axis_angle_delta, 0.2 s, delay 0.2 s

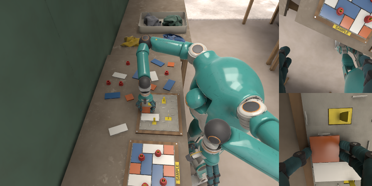R 379 -175 34, -1 1 -100, -93 37 1, 50, tips 0 -34 145, 12 33 147, -12 33 146. L 322 346 284, 0 0 -100, 0 -100 0, 126, tips 0 75 145, 12 -74 147, -12 -74 147. Base. Camera 598 570 995, -16 -67 -72, -96 29 -5

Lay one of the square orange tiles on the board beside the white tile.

right position: 0.0 0.0 0.2; gripper: 5.6; thumb: 0.0 -0.4 0.0; index: 0.0 0.3 0.0; middle: 0.0 0.4 0.0
left position: 0.0 0.0 0.0
base: 0.0 0.0 0.0
